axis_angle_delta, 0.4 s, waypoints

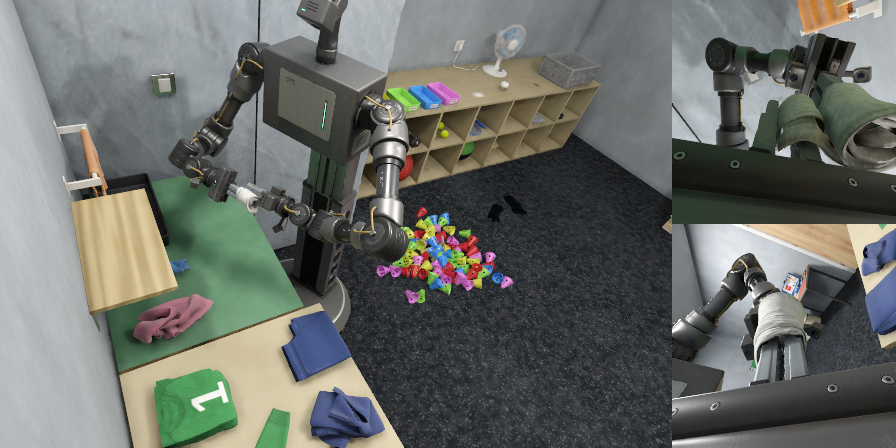R 390 -11 1150, 0 100 0, 53 0 -85, 4. L 339 -29 1149, 3 -100 -4, 85 0 53, 14. Base. Camera 1132 701 2058, -65 -33 -69, -57 81 15

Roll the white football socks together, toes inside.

right position: 0.0 0.0 0.1; rotation: 0.00 -1.00 0.00 11.3; gripper: 0.0
left position: 0.0 0.3 -3.4; rotation: -0.63 0.68 -0.38 3.4
